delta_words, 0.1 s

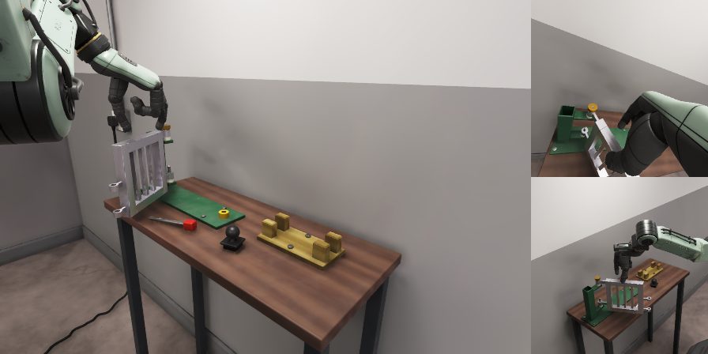R -276 114 719, -6 98 19, 95 -1 33, 31, tips 19 21 149, 20 91 150, 8 53 90, -13 48 79. Camera 1043, 0 31 95, 100 -2 0

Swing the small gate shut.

R left 1 down 26 near 1 tipnear 1 open 1t500500500i500500500m500500500r500500500
